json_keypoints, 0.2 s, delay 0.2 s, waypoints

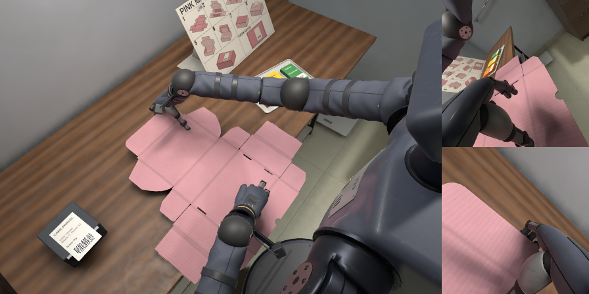R 701 -57 815, -14 -1 -99, 99 8 -14, 94, tips 15 -27 116, 23 81 105, 4 84 111, -13 79 106, -32 69 91. L 300 28 824, 19 -18 -96, -13 97 -21, 83, tips 15 1 126, 24 -96 126, 6 -98 126, -10 -40 66, -21 -39 59. Base. Camera 136 355 1648, 36 -43 -83, -78 -63 -2
{"right": {"points": [717.8, -55.6, 933.5, 644.9, -61.1, 822.6, 757.7, -52.3, 806.8], "thumb": [14.9, -27.1, 116.5], "index": [23.2, 80.6, 104.9], "middle": [4.4, 83.7, 111.0], "ring": [-13.1, 78.6, 105.7], "little": [-32.0, 68.8, 91.2]}, "left": {"points": [276.4, 49.8, 939.8, 292.8, 77.5, 813.3, 306.4, -22.2, 835.1], "thumb": [15.4, 1.0, 126.1], "index": [23.6, -95.9, 125.9], "middle": [5.9, -98.1, 125.8], "ring": [-9.9, -40.2, 65.5], "little": [-21.4, -39.1, 59.2]}, "base": [0.0, 0.0, 0.000]}

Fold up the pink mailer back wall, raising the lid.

{"right": {"points": [718.9, -56.0, 933.6, 645.1, -61.6, 823.2, 757.6, -53.9, 806.5], "thumb": [12.9, -32.1, 113.5], "index": [23.3, 81.0, 105.3], "middle": [4.5, 83.8, 111.1], "ring": [-13.2, 78.6, 105.5], "little": [-32.1, 68.9, 91.3]}, "left": {"points": [295.0, 15.4, 934.3, 345.4, 49.5, 821.8, 350.3, -38.0, 832.1], "thumb": [15.3, 3.9, 125.7], "index": [23.2, -95.9, 126.4], "middle": [5.8, -96.3, 125.5], "ring": [-9.8, -40.2, 65.7], "little": [-21.5, -39.1, 59.6]}, "base": [0.2, 0.0, -0.001]}
